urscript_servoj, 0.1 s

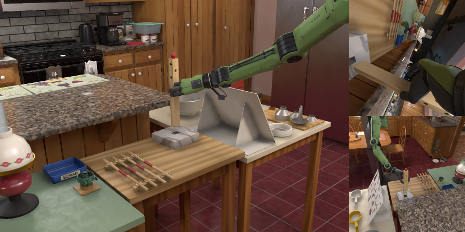R joints 4 53 40 21 -26, 464 -741 227, 46 -84 -28, 88 48 -1, 26, tips 15 25 124, 23 66 125, 5 66 125, -10 38 59. Torso joints 844. Base. Camera 821 654 602, -23 -92 -32, -97 25 -3
servoj([0.0736, 0.9273, 0.7010, 0.3670, -0.4467])
rq_move(186)
set_thumb([0.015, 0.025, 0.124])
set_index([0.023, 0.066, 0.125])
set_middle([0.005, 0.066, 0.125])
set_ring([-0.010, 0.038, 0.059])
set_torso([0.844])
set_base([0.000, 0.000, 0.0000])

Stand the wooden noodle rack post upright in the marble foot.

servoj([0.1047, 0.9046, 0.6595, 0.3776, -0.4755])
rq_move(226)
set_thumb([0.018, 0.056, 0.112])
set_index([0.022, 0.050, 0.119])
set_middle([0.005, 0.051, 0.118])
set_base([0.000, 0.000, 0.0004])
